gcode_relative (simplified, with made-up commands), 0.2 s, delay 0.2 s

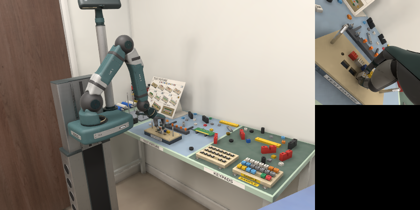R 116 419 913, 13 6 -99, -1 100 6, 3, tips 15 32 124, 16 56 126, 6 45 63. Base. Camera 1151 -528 1518, -71 64 -30, 68 73 -6

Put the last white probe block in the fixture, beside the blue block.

G91 G1 X0.0 Y0.1 Z-0.5 A0.0 B0.0 C0.0 S0.0
M100 (thumb) 0.0 -2.5 1.0
M100 (index) -0.1 2.1 0.7
